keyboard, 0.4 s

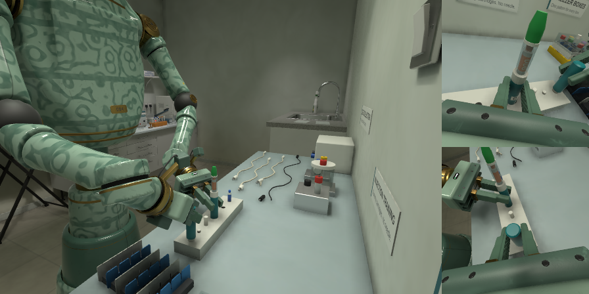R -63 275 481, 41 65 65, 84 0 -54, 21. L -14 295 581, 62 34 -70, -75 0 -66, 20. Base. Camera 365, 0 23 97, 100 -1 0

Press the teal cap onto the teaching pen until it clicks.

R> r64 x6 L> x4
